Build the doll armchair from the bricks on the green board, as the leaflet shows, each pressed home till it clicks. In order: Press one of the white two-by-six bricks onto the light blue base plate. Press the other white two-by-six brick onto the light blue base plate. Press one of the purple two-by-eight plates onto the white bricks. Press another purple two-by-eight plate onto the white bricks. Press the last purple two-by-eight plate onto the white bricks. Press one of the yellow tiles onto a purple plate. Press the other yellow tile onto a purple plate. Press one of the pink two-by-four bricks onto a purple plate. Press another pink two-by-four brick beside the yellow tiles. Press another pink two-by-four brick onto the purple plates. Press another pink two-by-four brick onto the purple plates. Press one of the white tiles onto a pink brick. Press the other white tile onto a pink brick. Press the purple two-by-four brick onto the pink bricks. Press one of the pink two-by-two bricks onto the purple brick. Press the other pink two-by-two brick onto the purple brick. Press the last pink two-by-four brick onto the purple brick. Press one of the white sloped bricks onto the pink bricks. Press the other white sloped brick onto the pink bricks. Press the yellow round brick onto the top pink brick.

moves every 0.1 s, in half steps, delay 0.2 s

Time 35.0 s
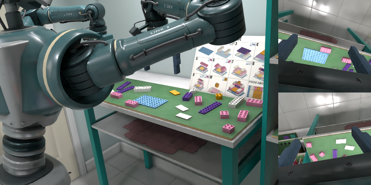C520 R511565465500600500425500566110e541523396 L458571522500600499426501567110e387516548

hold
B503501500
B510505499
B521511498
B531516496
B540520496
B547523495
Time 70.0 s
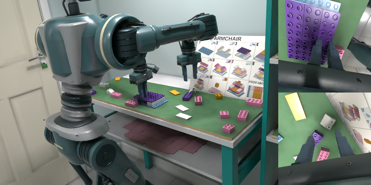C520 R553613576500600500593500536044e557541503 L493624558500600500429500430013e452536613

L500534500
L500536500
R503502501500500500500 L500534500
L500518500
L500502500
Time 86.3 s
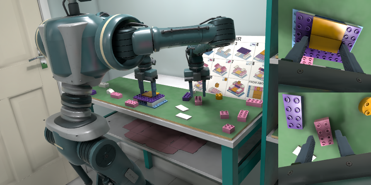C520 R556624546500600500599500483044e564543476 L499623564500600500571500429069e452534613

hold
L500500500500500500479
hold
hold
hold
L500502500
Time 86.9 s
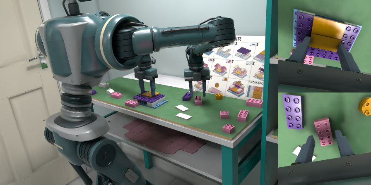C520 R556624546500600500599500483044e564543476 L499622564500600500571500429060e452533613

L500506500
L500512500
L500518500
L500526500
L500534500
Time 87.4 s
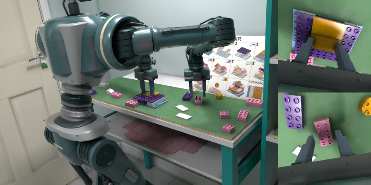C520 R556624546500600500599500483044e564543476 L499623564500600500571500429047e452534613

L500534500
L498536501
L498534501
L500518500e505500496
L500502500e503494497
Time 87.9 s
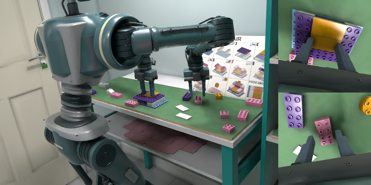C520 R555624546500600500599500483044e564543477 L499624564501600500571500429047e452535613

L500500500
L500500500
hold
hold
L489488498
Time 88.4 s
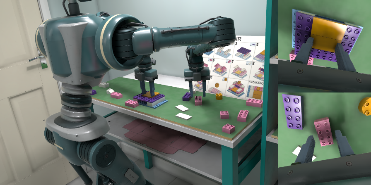C520 R556624546500600500599500483044e564543476 L499624564500600500571500429048e453534613

L473480495500500500529
L450484490500498500500
L429494484
L425506486500498500500
L432516486
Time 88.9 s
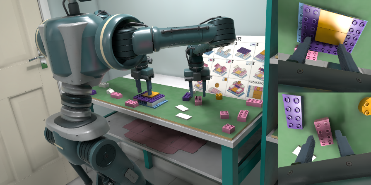C520 R556624546500600500599500483044e564543476 L493621563500600500571500430062e450531615

L452522489
L470522493e499508503
L487514498
L498506501500498500500
L500502500
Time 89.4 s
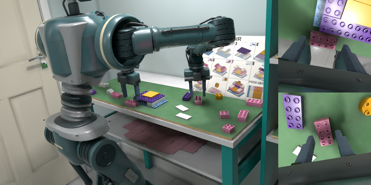C520 R556624546500600500599500483044e564543476 L478625560500600500572500430077e446532617

L500500500
L500500500
L500504500
L500512500
L500522500
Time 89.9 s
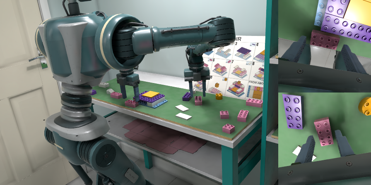C520 R556624546500600500599500483044e564543476 L477625560500600500572500431077e446532617

L500530500
L500524500
L500512500500500500460
L500504500500500500460
L500500500500500500460
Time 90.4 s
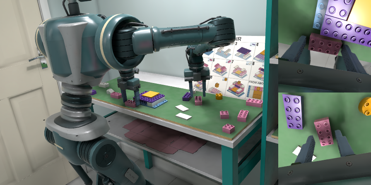C520 R556624546500600500599500483044e564543476 L477631560500600500572500431077e447537617

L500500500500500500460
L500498500500500500490
L503482501500500500490
L507464502500500500490
L517450507500502500500e495460498
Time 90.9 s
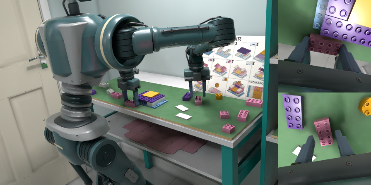C520 R556624546500600500599500483044e564543476 L477631560500600500572500431062e447537617

L530448513
L537458517500502500500
L539476516500502500500
L529498511500502500500
L517512507500502500500
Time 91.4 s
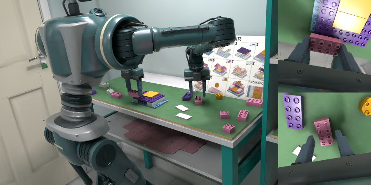C520 R556624546500600500599500483044e564543476 L484619563500600500571500430062e445528617

L508512504
L503504501
hold
hold
L501502502
L501506502
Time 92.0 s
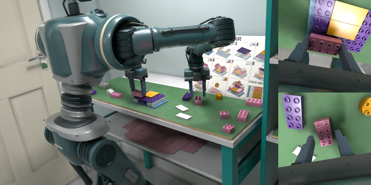C520 R556624546500600500599500483044e564543476 L487620564500600500571500429062e446529617

L500508500
L500508500
L501506502
L503504501
L503504501
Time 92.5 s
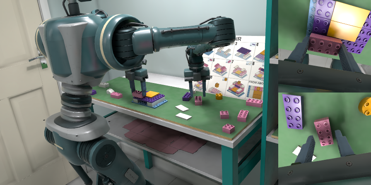C520 R556624546500600500599500483044e564543476 L487622564500600500571500429062e446530617

L500506500
L500514500
L498524501
L498532501
L498536501
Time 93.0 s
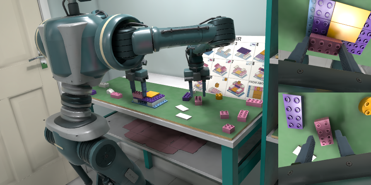C520 R555624546500600500599500483044e564543476 L488623565500600500571500429062e447531617

L498534501
L498532501
L498516501
L498502501
L498498501
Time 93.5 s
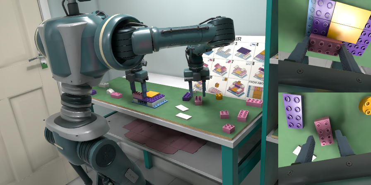C520 R555624546500600500599500483044e564543477 L488624565501600500570500429062e447532617

hold
hold
hold
R500506500
R500512500
R500522500
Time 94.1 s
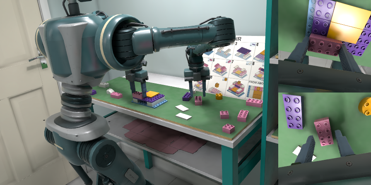C520 R556624546500600500599500483044e564543476 L488624565500600500571500429062e447532617

R500530500
R499524498
R499512498500502500460 L502500499500502500510
R500504500500502500460 L502500499500502500507
R500502500500500500461 L500500500
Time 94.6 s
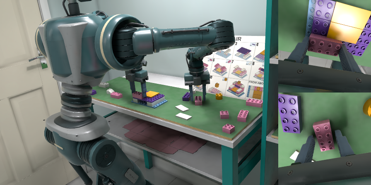C520 R555629546500600500599500483044e564545478 L488624565500600500571500429062e447532617

hold
R498498501 L500496500
R494480500500496500500 L500478500
R484458503500492500500 L497460503500502500475e488468502
R458446506500480500500 L489454517500516500500
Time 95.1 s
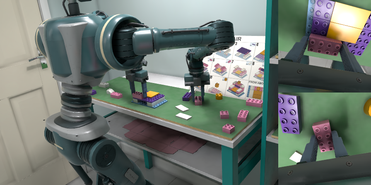C520 R555630546500600500598500482030e563546478 L488623565500600500570500429069e447532617

R427444510500466500500 L480458534500532500500
R408452515500456500500 L468464555501550502500
R396462517501450502500e493476542 L458472569501566502500
R389472517499446503500e490476558 L455480577501574502500
R389478515498446501500 L453486580500576500500
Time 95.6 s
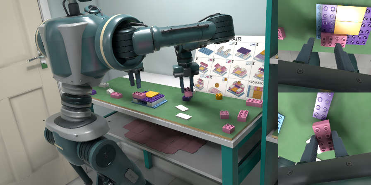C520 R544618548501600500600499502030e563540480 L485613570500600500557500418044e437524621

R391486514500448500500 L453490580500576500500
R395494515501450502500 L453496580501576502500
R407500513501456502500 L455500579501576502500
R423506510501464502500 L456504576501574502500
R448514507501474502500 L461508566500566500500
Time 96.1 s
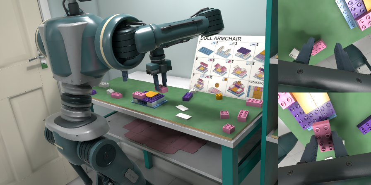C520 R514612551501600500587499549030e559537498 L472609591500600500492500400044e411523627

R468518505500484500500 L468512555500554500500e445530500
R486512503 L478518539501538502500
R496504501500498500500 L485520524501524502500
L493514511500512500500
hold
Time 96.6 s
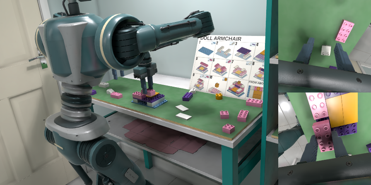C520 R499615554500600500571500570030e555539508 L462611610500600500435500424044e394529628

hold
hold
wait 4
R499506498
R501512497
R500516500
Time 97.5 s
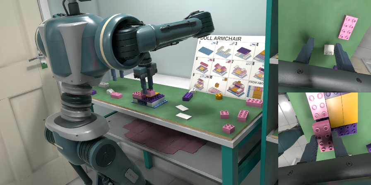C520 R499615554500600500571500570030e555539508 L461613611500600500432500427044e393530628

R499518503
R497518503
R497514503
R498510501
R498508501
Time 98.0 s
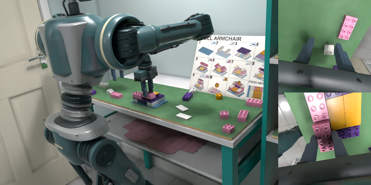C520 R498619554500600500571500570030e554542509 L461613611500600500432500427044e393530628

R501506502
R503504503
R503504501
R500508500
R499516498
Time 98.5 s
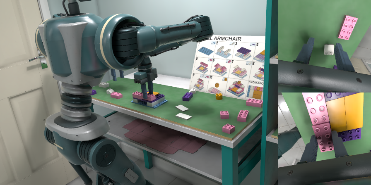C520 R498621554500600500571500570030e554543509 L461613611500600500432500427044e393530628

R499526498
R499534498
R499534498
R501536497
R501532497 L503500501
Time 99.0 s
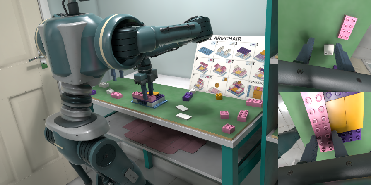C520 R498622554501600501571499570030e554544510 L461613611500600500432500427044e393529628

R501516497e499502503 L503500501
R501502497
R501498497
hold
hold
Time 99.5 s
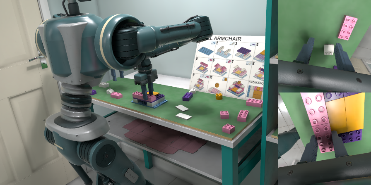C520 R498623554500600501571499570030e554543510 L461613611500600500432500427044e393530628

hold
R500500500500500500510
R500500500500500500507
hold
hold
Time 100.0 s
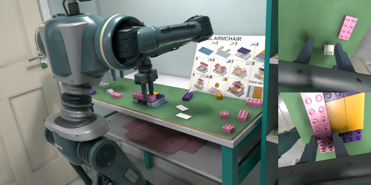C520 R499622554500600500571500570032e554543509 L461613611500600500432500427044e393530628

R498496501 L499502496
R498480501 L493514479
R504466499500500500507 L488528460
R521466495 L482540443e512528504
R540474488500498500500 L481546439e512540504
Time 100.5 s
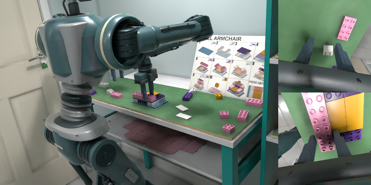C520 R498621554500600500571500570037e554542509 L460614609500600500432500427044e393530628

R567482481 L485542450e514532504
R591488475498498501500 L491532467
R607490472498498501500 L495516485
R612496468500498500500 L498506494
R615498465500496500500
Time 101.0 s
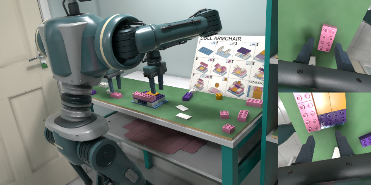C520 R513614550500600500570500571044e560537496 L456624596500600500432500427044e397537629

R615500467
R615502467499498498500e504494431
R614504467499498498500
R614504467499496498500
R615506467
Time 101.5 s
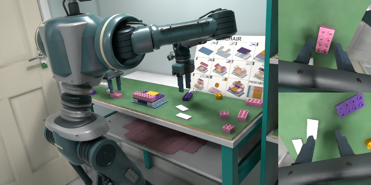C520 R540613542499600500568500573044e564536472 L456625596500600500432500427044e397537629

R614506467500498500500
R614508467500496500500
R614512467499496498500
R614514467
R612516468499498498500
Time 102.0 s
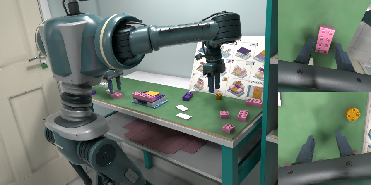C520 R575615533499600500566500575044e563538462 L456625596500600500432500427044e397537629

R608518469499496498500
R590522473
R573522479
R550524487499498498500
R529524492
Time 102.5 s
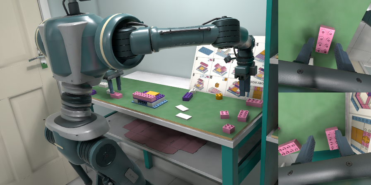C520 R603619524499600500565500576044e564542465 L456625596500600500432500427044e397537629

R512514498
hold
hold
R500500500
hold
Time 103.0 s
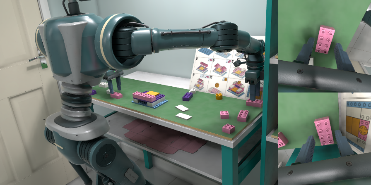C520 R611624522500600500564500577044e564546469 L456625596500600500432500427044e397537629

R500504500
R501510502e501496508
R501520502e499500509
R501526502
R499528498
R500518500
